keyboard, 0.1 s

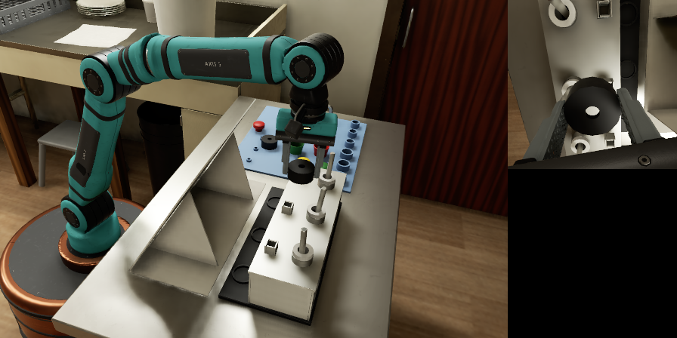R 112 493 691, 0 100 -3, -99 0 17, 52. Base. Camera 748, 2 58 81, 100 -3 0

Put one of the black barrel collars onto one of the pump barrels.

> r5 s24 i1 q4 x10
